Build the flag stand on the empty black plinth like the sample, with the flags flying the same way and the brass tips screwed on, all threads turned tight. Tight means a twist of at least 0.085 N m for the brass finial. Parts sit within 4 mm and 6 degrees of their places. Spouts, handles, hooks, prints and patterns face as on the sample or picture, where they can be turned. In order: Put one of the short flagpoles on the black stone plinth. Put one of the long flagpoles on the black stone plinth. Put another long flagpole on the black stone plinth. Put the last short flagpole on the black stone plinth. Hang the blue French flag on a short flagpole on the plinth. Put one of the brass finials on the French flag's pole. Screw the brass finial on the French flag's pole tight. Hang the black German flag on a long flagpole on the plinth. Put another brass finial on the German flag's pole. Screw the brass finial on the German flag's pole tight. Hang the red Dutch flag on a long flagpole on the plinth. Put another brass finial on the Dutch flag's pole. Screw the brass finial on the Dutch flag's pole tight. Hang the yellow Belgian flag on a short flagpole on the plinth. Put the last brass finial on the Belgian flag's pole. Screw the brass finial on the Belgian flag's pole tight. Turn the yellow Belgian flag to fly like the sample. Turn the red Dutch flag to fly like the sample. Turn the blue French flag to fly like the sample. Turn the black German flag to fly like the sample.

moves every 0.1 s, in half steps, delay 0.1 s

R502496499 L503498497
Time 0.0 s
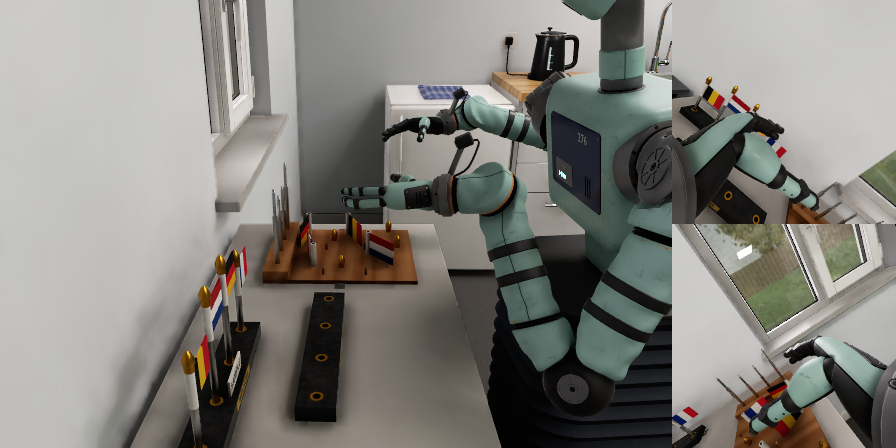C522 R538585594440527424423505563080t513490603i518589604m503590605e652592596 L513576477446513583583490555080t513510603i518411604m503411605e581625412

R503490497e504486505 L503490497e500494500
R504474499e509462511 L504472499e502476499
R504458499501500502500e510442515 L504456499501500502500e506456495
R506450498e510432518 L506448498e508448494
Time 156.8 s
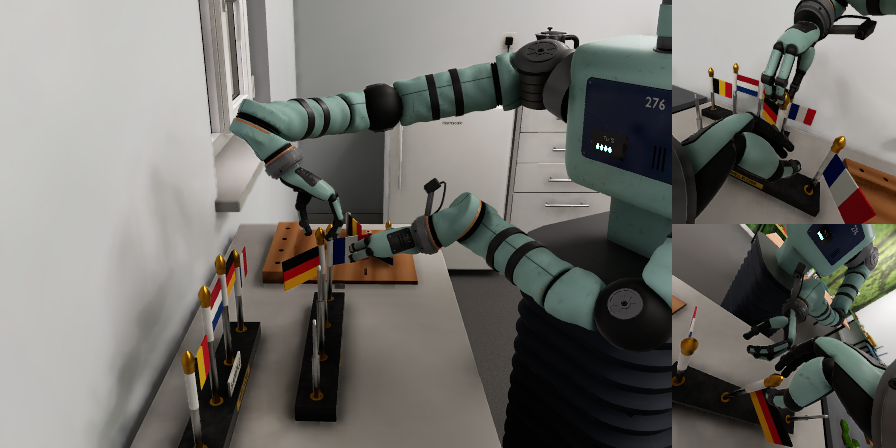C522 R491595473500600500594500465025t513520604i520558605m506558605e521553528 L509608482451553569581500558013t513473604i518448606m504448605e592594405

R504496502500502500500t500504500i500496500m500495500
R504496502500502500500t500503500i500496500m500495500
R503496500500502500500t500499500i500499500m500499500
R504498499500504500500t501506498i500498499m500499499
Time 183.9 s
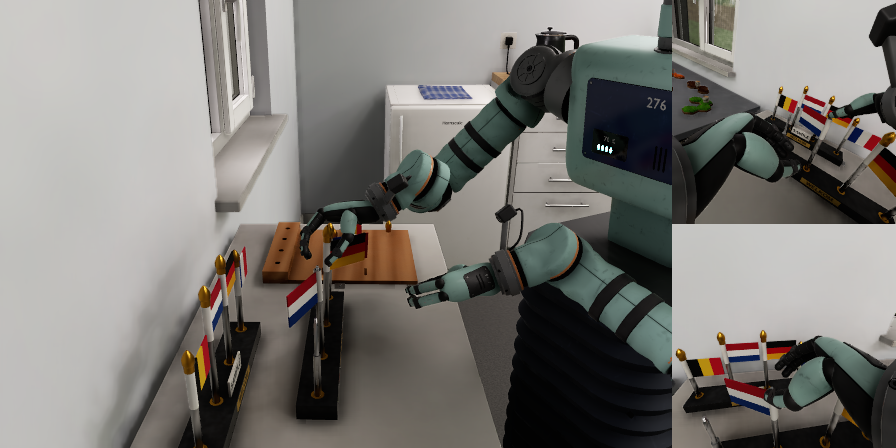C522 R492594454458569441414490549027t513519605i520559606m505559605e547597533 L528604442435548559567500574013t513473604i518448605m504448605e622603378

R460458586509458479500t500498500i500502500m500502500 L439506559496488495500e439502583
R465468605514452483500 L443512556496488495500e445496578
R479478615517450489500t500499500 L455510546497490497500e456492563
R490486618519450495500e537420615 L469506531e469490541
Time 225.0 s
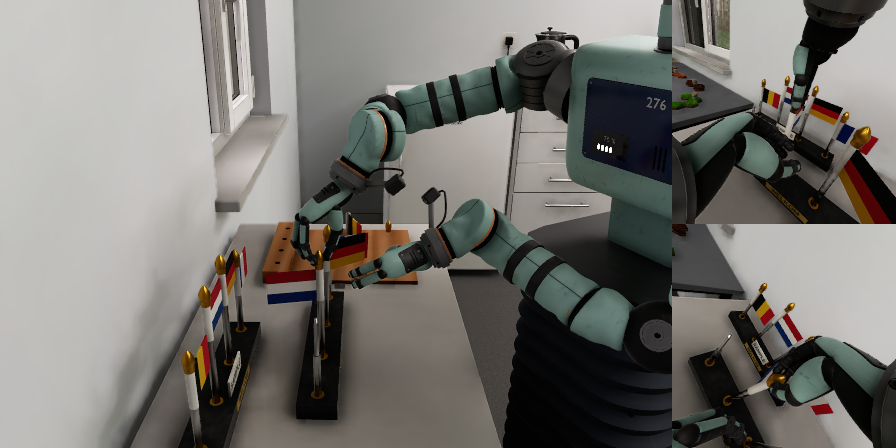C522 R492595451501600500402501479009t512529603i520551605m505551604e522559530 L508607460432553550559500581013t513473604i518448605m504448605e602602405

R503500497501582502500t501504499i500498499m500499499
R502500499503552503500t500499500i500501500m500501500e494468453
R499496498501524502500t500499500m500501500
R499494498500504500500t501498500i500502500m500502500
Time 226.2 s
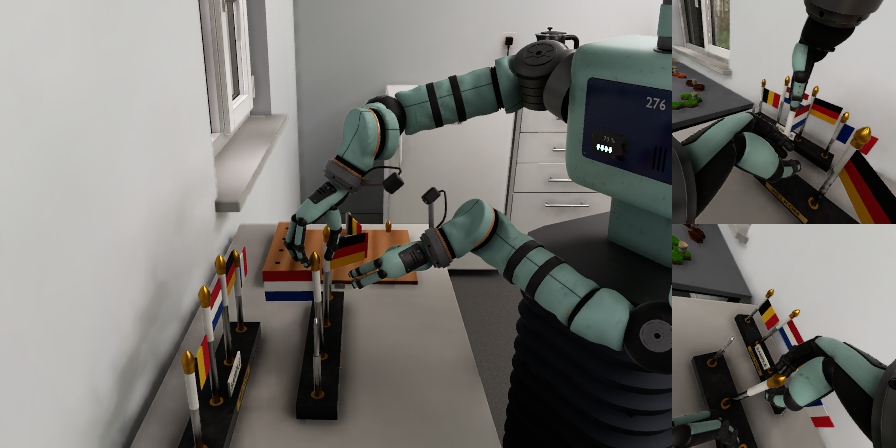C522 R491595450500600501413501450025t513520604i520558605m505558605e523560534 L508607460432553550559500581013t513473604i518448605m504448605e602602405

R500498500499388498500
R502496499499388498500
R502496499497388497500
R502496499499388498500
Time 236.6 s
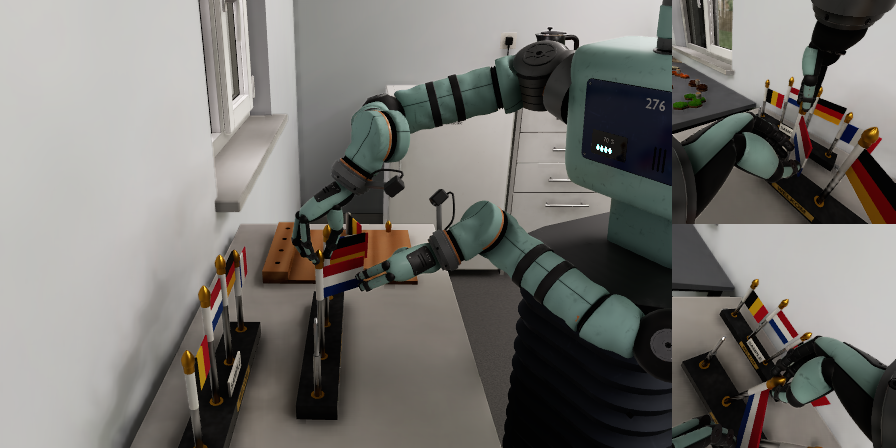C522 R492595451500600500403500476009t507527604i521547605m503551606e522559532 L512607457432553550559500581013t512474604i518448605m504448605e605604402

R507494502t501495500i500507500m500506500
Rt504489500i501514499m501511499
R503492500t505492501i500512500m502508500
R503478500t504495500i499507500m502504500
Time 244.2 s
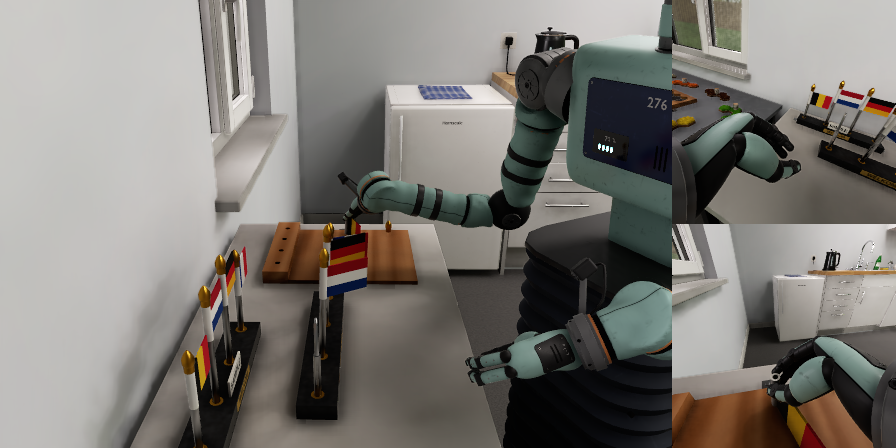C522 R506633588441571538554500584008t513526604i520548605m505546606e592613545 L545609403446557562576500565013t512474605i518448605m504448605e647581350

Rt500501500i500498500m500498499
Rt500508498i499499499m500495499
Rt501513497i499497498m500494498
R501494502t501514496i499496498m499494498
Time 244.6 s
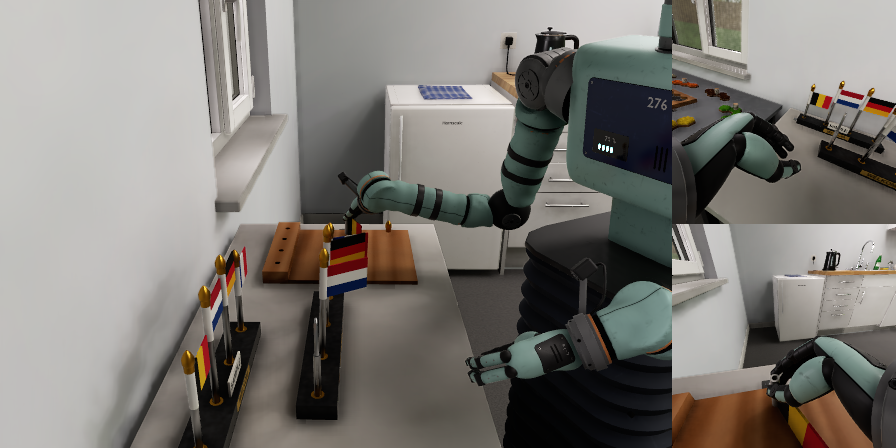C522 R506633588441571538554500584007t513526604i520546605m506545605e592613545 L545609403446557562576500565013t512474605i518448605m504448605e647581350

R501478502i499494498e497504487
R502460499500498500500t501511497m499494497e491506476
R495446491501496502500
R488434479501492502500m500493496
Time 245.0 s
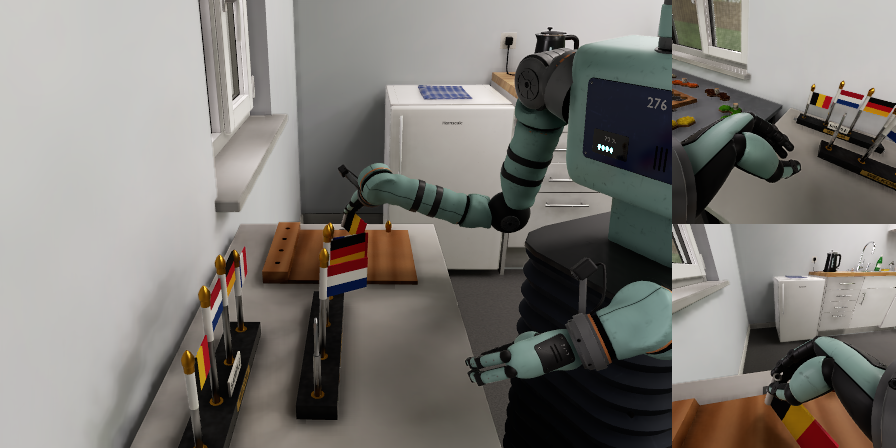C522 R506627587440571537553500585004t513529604i520546605m505545606e591614543 L545609403446557562576500565013t512474605i518448605m504448605e647581350

R478426464502484499500
R466422447502478499500t501511496e465498490
R464424436500476500500t501512496i498494498e463496487
R468428428500474500500m499492496e462496480
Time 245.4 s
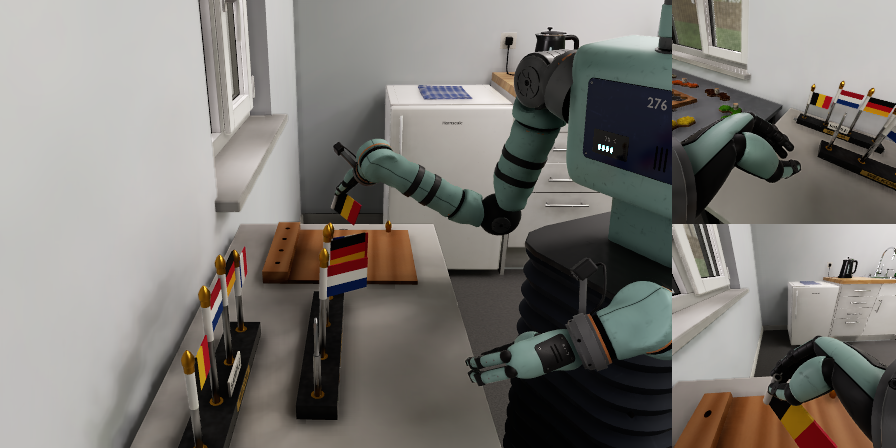C522 R500611578436571530542499591004t513528604i520546605m506545606e586614540 L545609403446557562576500565013t512474605i518448605m504448605e647581350

R473430421500474500500e463496481
R476434418498474501500e462494480
R479438416498474501500e461494470
R482442413500476500500e461494460
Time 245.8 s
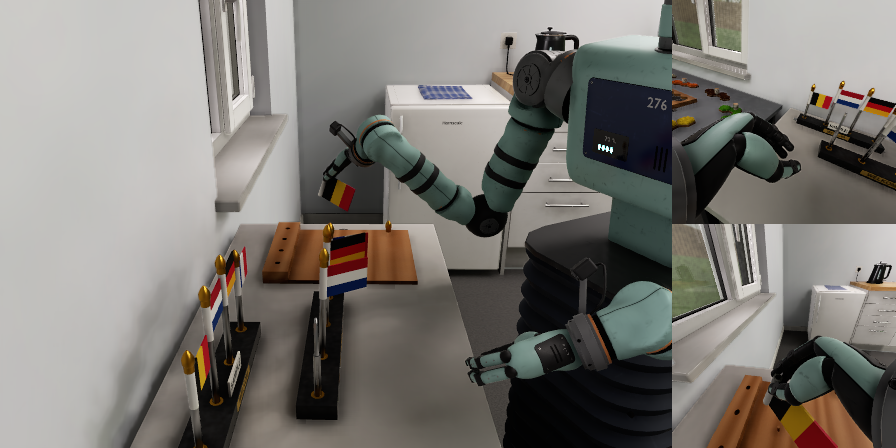C522 R493597559431571516523500597004t513529604i520546605m505545606e577613535 L545609403446557562576500565013t512474605i518448605m504448605e647581350

R482442410500476500500e460492455
R484444409500474500500
R485450408500474500500
R487452407498474501500
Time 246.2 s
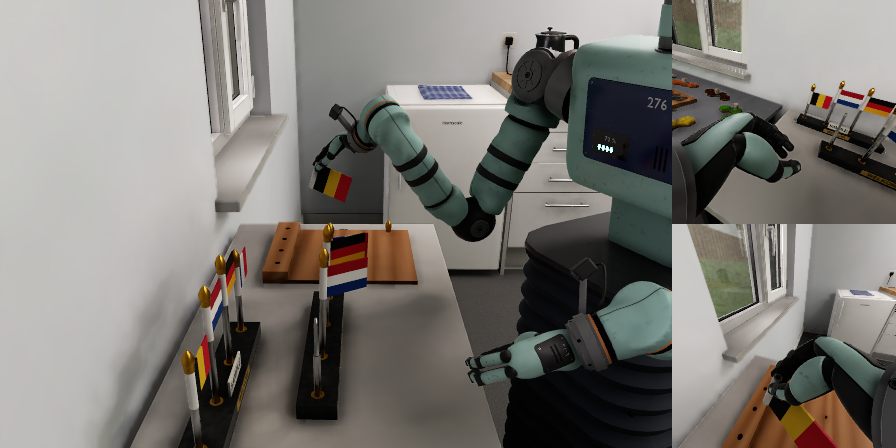C522 R489585539430571503504499600004t513529604i520546605m505545606e568610525 L545609403446557562576500565013t512474605i518448605m504448605e647581350

R490454404498474501500e469482450
R490456404500474500500e470480452
R490458404500474500500e472478448
R491460403498474501500e476478447
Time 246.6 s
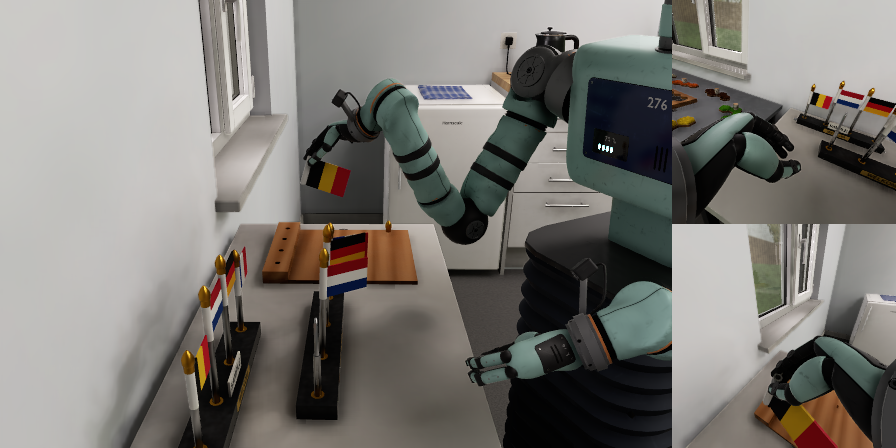C522 R486575516431571489484499599004t513529604i520546605m505545606e561607513 L545609403446557562576500565013t512474605i518448605m504448605e647581350

R495462400498474501500e479476447
R493466399500474500500e483474449
R495470400500474500500e487474453
R498472398498474501500e487476459
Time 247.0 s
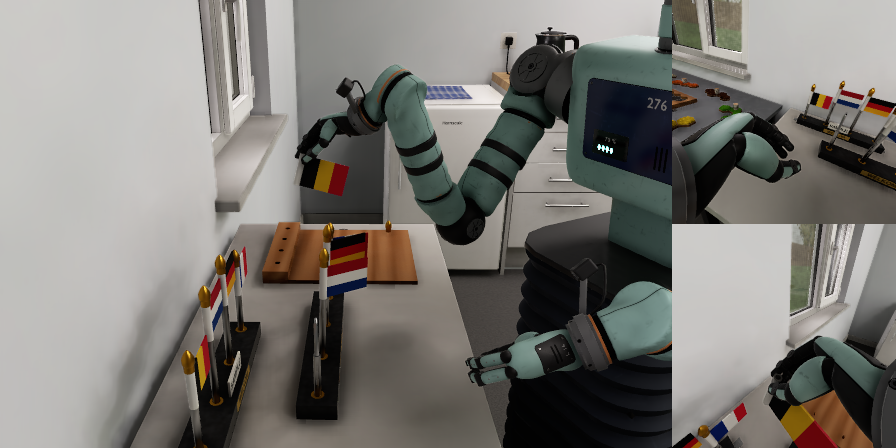C522 R485568493434571476465499594004t513529604i520546605m505545606e557601501 L545609402446557562576500565013t512474605i518448605m504448605e647581350

R499476396498474501500e484476469
R498482398499474498500e479476481
R500488398499474498500e483476483
R503494398498474501500e490482479
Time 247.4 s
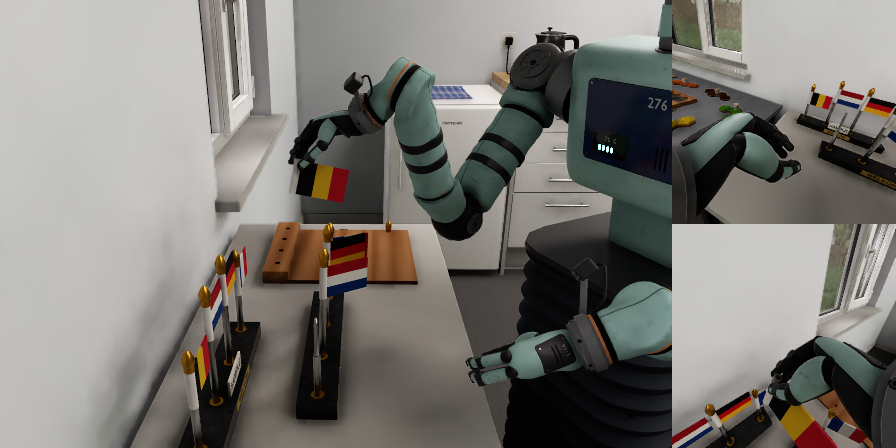C522 R484564469440571464448499585004t513529604i520546605m505545606e553596494 L545609402446557562576500565013t512474605i518448605m504448605e647581350

R505502397498472501500e492486481
R506512398497472500500e493488488
R507528403497472500500m499491495e495494497
R512544412499474498500e498502507
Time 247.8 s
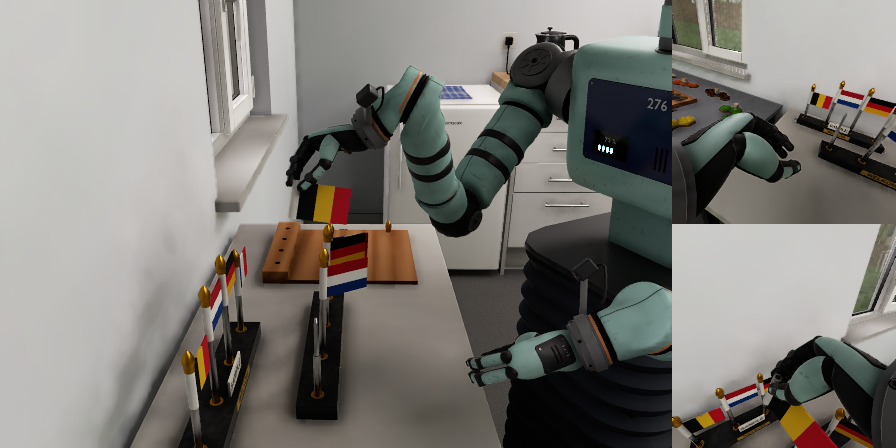C522 R486565445448571452432499573004t513529604i520546605m505545606e551592489 L545609402446557562576500565013t512474605i518448605m504448605e647581350

R516566429499472498500e501516526
R519580448497472500500e502526546
R520582470497474500500e502528556
R515576487499476498500e501524557
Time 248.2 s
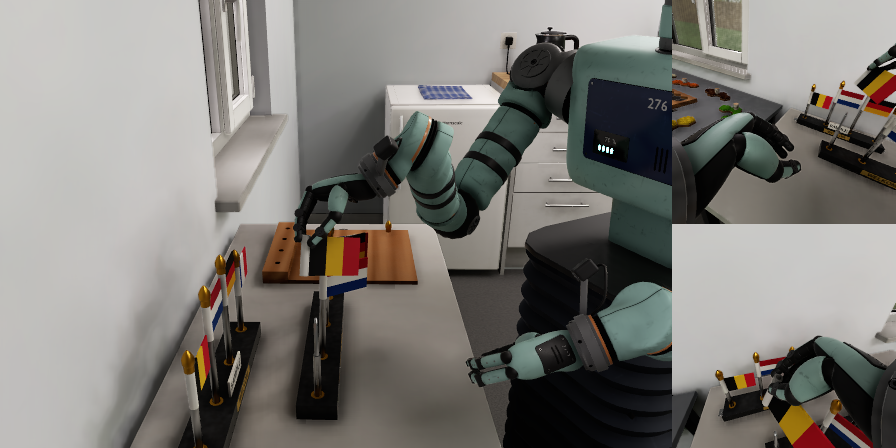C522 R490581429458571443419499558004t512529604i520546605m503544605e552595494 L545609402446557562576500565013t512474605i518448605m504448605e647581350

R510558497499486498500e501518541
R506538500499494498500
R504518502t501509498i499495498m501493496
R503504503t501507498i499496498m501494496
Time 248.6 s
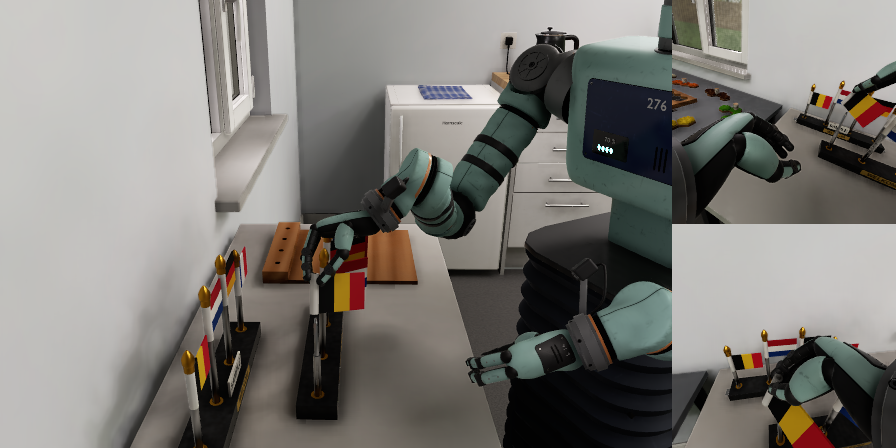C522 R492592428464571439414500551004t512529604i520546605m503544605e552599502 L545609403446557562576500565013t512474605i518448605m504448605e647581350

hold
hold
hold
hold
R501496504
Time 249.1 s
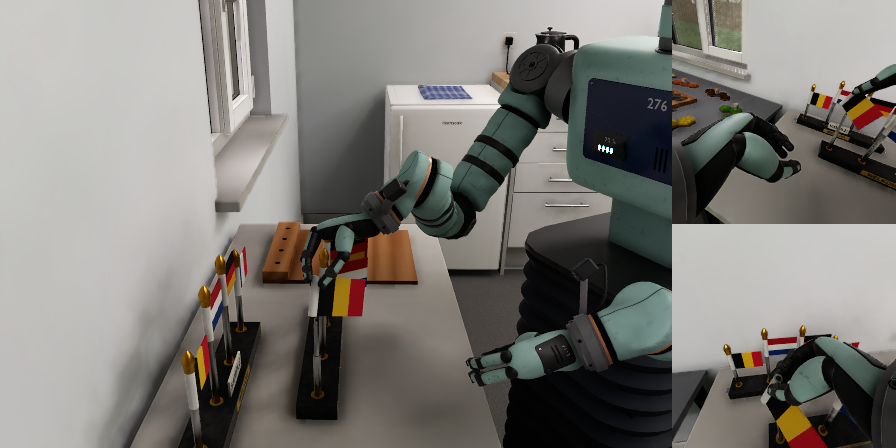C522 R492593428465571439414500550005t513527604i519546605m505544605e552599503 L545609402446557562576500565013t512474605i518448605m504448605e647581350

hold
R501496504
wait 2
R501496502504500499500
R500496500512500498500
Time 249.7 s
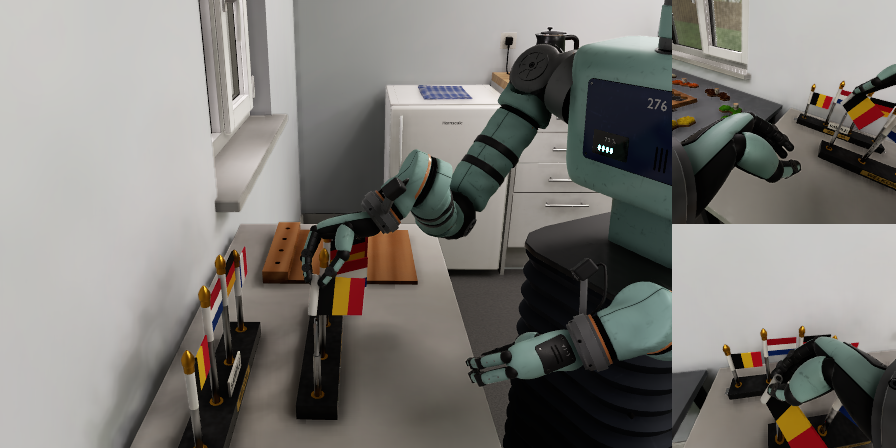C522 R492592428465571439414500551005t513527604i519546605m505544605e552599503 L545609402446557562576500565013t512474605i518448605m504448605e647581350

R500496500517500496500
R500498500523500494500
R502496499528500492500
R500496500529500494500t500509497i500497499
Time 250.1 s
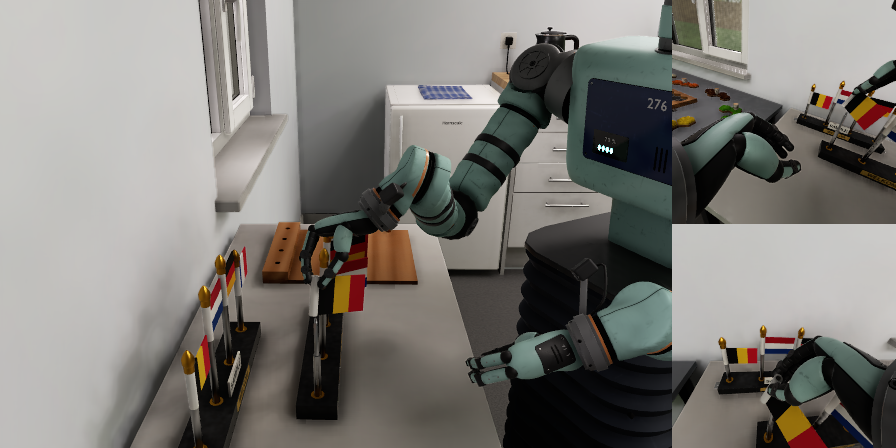C522 R492593428468581451414496550005t513527604i519546605m505544605e552597498 L545609402446557562576500565013t512474605i518448605m504448605e647581350

R500496500528500492500
R500498500526502494500
R500498500519502495500
R501496502512500498500
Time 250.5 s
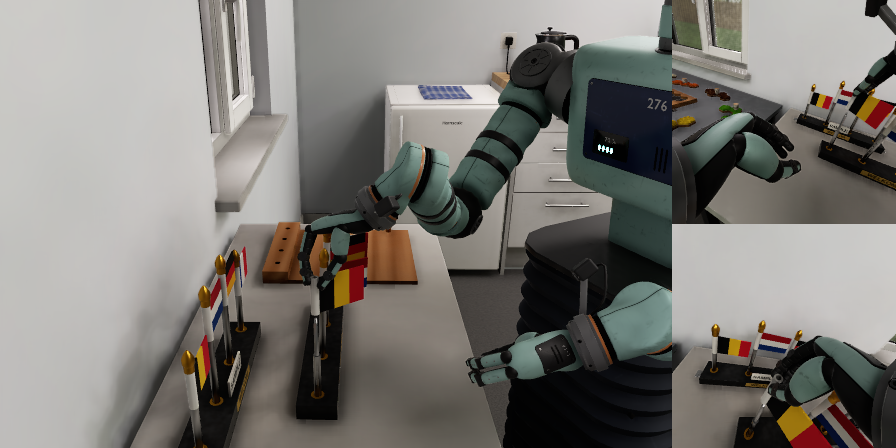C522 R491593428472591469414490549004t512528604i520546605m505544605e552593490 L545609402446557562576500565013t512474605i518448605m504448605e647581350

hold
R501496502502500499500
Re493494504
hold
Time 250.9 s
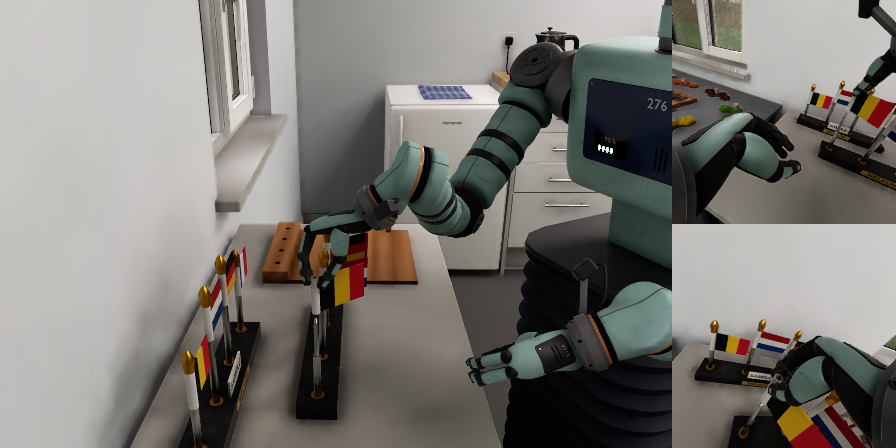C522 R491593428473592473413489549004t512528604i520546605m505544605e552592488 L545609402446557562576500565013t512474605i518448605m504448605e647581350

R501498504
hold
R501504502501500502500
R501510502504500505500
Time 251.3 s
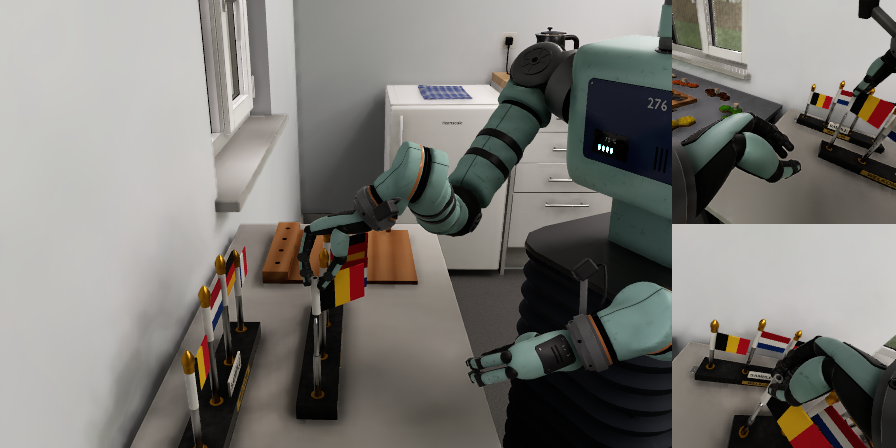C522 R491593428473592473413489549004t512528604i520546605m505544605e551591489 L545609402446557562576500565013t512474605i518448605m504448605e647581350

R501514502
R503516503
R501520504
R500526503
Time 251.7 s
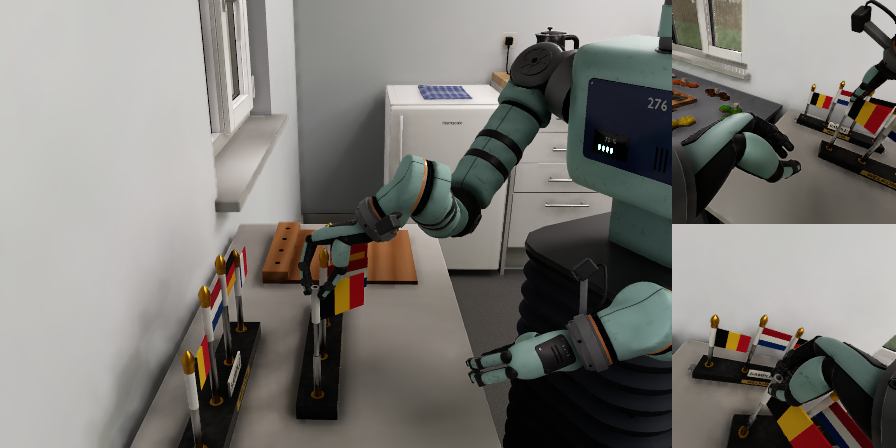C522 R492597428471592474414486549004t512528604i520546605m505544605e551592490 L545609402446557562576500565013t512474605i518448605m504448605e647581350

R501538502
R501544502
R500542503
R501534502t501508498
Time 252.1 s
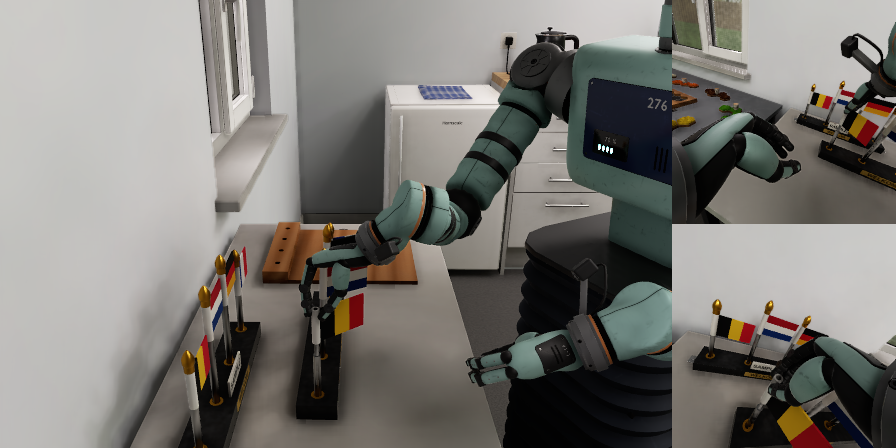C522 R491607428471592474414486548004t512528604i520546605m505544605e552594492 L545609402446557562576500565013t512474605i518448605m504448605e647581350

R503518503e495500509
R503504503
hold
hold
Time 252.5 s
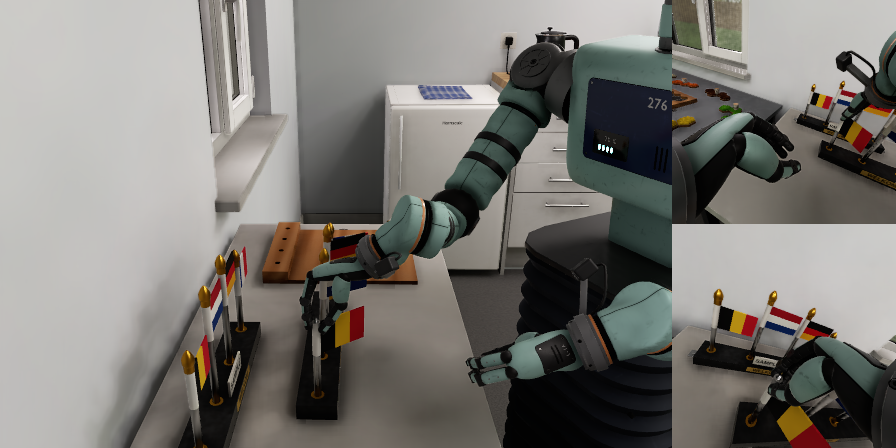C522 R491611428471592474414486548005t512528604i520546605m505544605e552595494 L545609402446557562576500565013t512474605i518448605m504448605e647581350

hold
hold
Rt501506498i499498499m500495497
Rt500502500i500499500m500498499
Rt500499500i500501500m500501500
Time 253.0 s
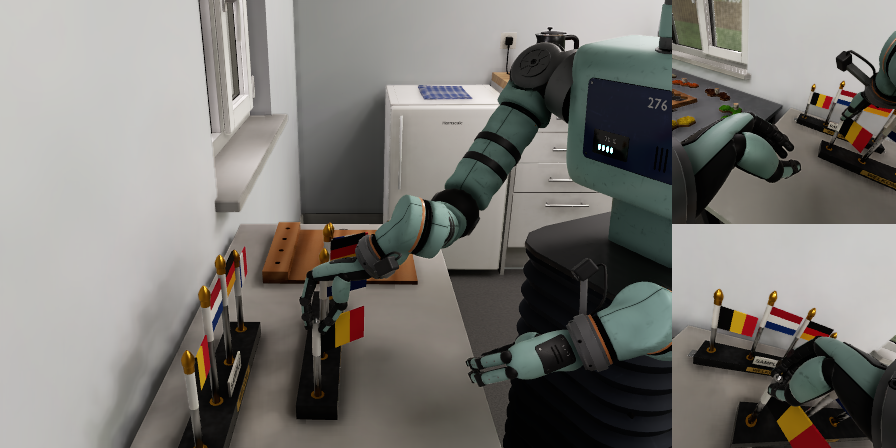C522 R491610428471592474414486548005t512528604i520546605m505544605e552595494 L545609402446557562576500565013t512474605i518448605m504448605e647581350

Rt500499500i500501500m500502500
Rt500498500i500502500m500502500
Rt500498500i500503500m500503500
Rt500495500i500507500m500507500
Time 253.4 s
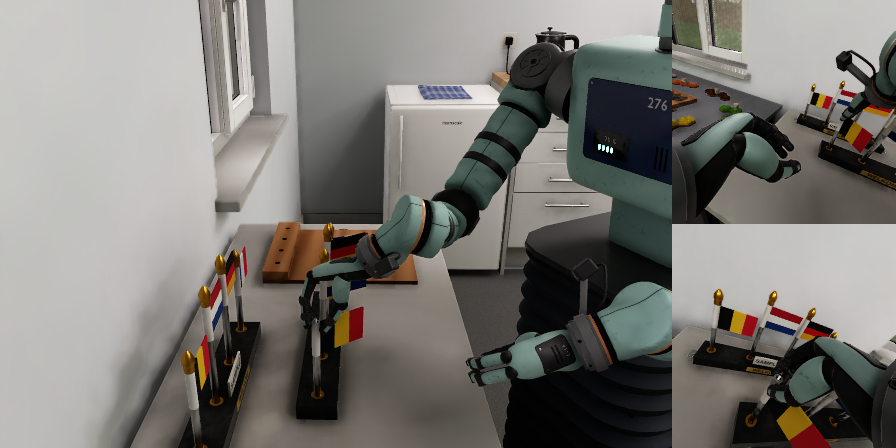C522 R491610428471592474414486548008t512526604i520547605m505546605e552595494 L545609402446557562576500565013t512474605i518448605m504448605e647581350

Rt500492500i500511500m500513500
Rt500495500
hold
hold
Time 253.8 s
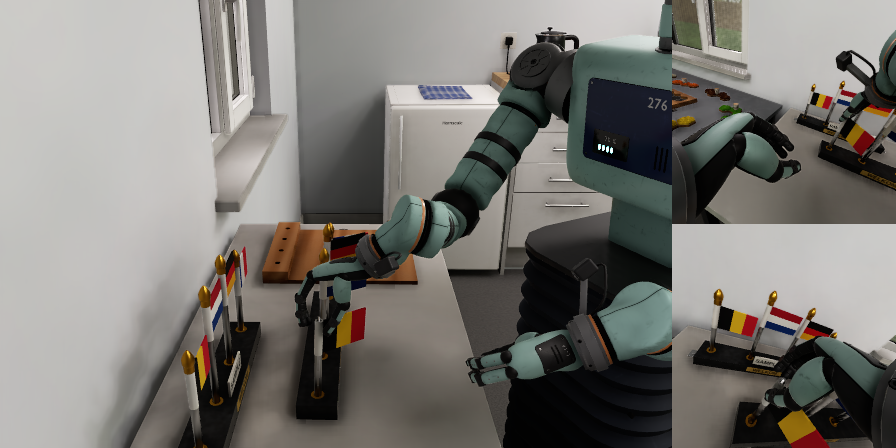C522 R491610428471592474414486548025t512519604i520557605m505557605e552595494 L545609402446557562576500565013t512474605i518448605m504448605e647581350

hold
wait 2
L498496504
L486492512
R503494503 L470490523500502500500
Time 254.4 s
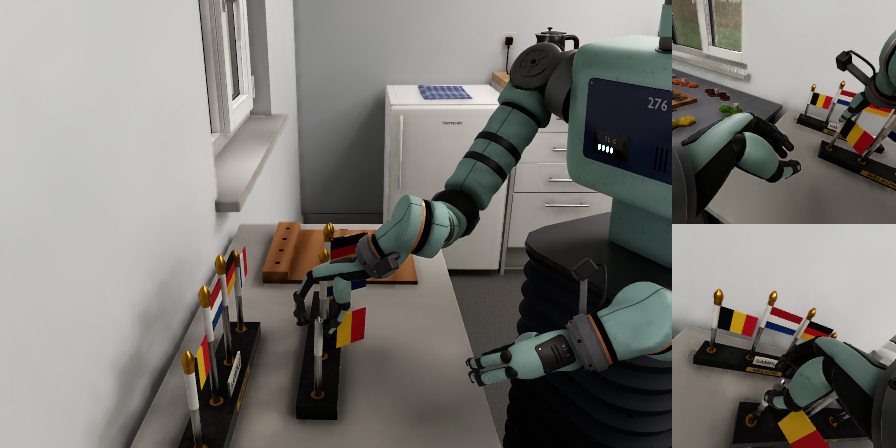C522 R491610428471592474414486548028t512519604i520559605m505560605e552595494 L545609403446557562576500565013t512474605i518448605m504448605e647581350

R508480506 L454492536501504502500
R515464511 L441492544501504502500
R523452515 L436498548501504502500
R521444519500496500500 L435504550503504503500e428520532
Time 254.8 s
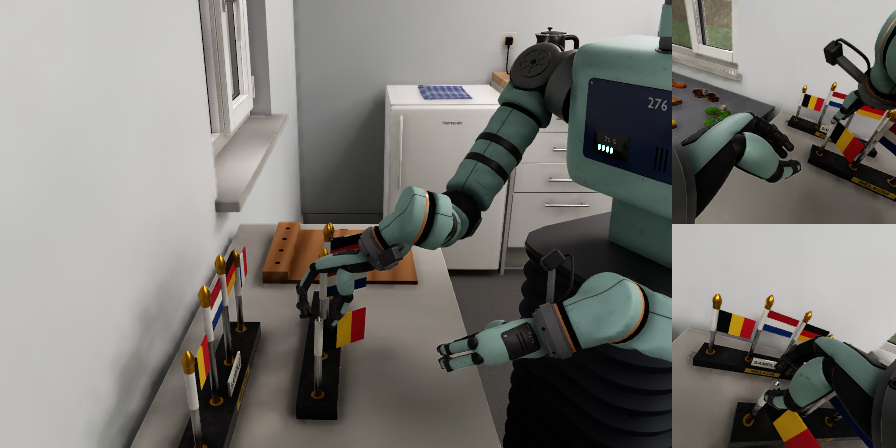C522 R493606429471592474414486548028t512519604i520559605m505560605e553596494 L535608409447556564577500564013t512474605i518448605m504448605e636585353

R501436533499482496500 L436512548
R479434549499464490500t501499500i500502500m500501500e455486549 L438518544501502502500
R470438570501454486500e430474582 L442526543501504502500
R473442586503450485500e438476588 L450532540501504502500
